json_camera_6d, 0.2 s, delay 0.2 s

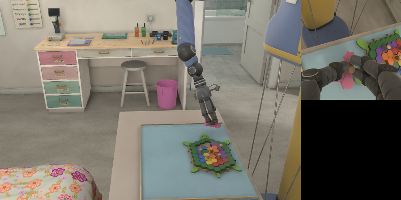R 311 97 1518, 34 94 -2, -42 12 -90, 2, tips 0 -14 176, 15 6 176, -15 13 178. Camera 833, -1 -90 -43
{"arm": {"position": [0.311, 0.097, 1.518], "rotation": [0.844, -0.313, -0.435, -0.417, 0.125, -0.900], "gripper": 0.002, "thumb": [0.000, -0.014, 0.176], "index": [0.015, 0.006, 0.176], "middle": [-0.015, 0.013, 0.178]}}

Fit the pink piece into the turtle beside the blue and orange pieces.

{"arm": {"position": [0.298, 0.110, 1.494], "rotation": [0.634, -0.147, -0.759, -0.768, 0.000, -0.641], "gripper": 0.000, "thumb": [0.000, -0.011, 0.175], "index": [0.015, 0.006, 0.177], "middle": [-0.015, 0.008, 0.176]}}
